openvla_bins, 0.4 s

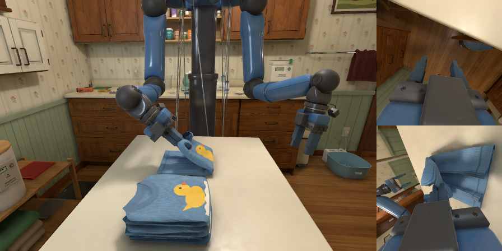R -18 62 635, 73 66 17, -67 68 30, 5. L 388 74 672, -17 95 26, -10 -28 96, 60. Base. Camera 1180, -1 -94 -33

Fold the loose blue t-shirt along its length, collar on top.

125 133 130 128 129 124 0 128 128 128 128 128 128 162 128 128 128
